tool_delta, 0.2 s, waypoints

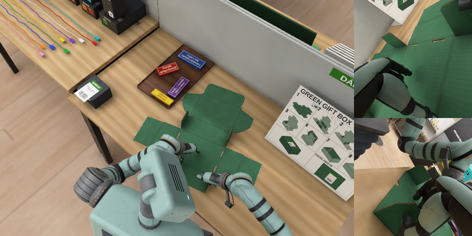R 105 1303 491, -16 96 24, -88 -25 40, 20, tips 14 16 90, 14 61 91, 5 37 62. L 42 1331 615, -1 100 -1, -88 -1 -48, 56, tips 15 7 104, 13 -87 104, 5 -37 62. Base. Camera 1356, -1 85 52, 100 1 0

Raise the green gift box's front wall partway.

R510496508509489498493t501504500i501492500m500500500 L497442513501500521503t498502499i500499499m500500500 B500500500
